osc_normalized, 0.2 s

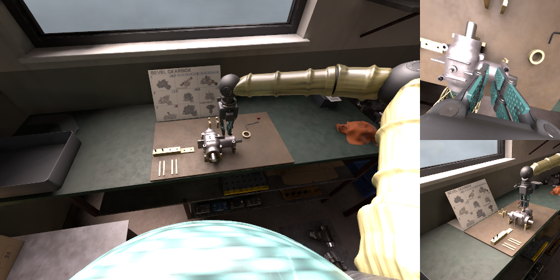R 707 -98 151, 0 1 -100, 10 -99 -1, 15. Base. Head -2 49. Camera 128 -4 735, 66 -2 -75, -3 -100 0

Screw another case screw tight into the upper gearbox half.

[-0.042, 0.275, 0.050, 0.002, 0.000, 0.410, 0.68, 0.000, 0.000, 0.000, 0.000, 0.000]
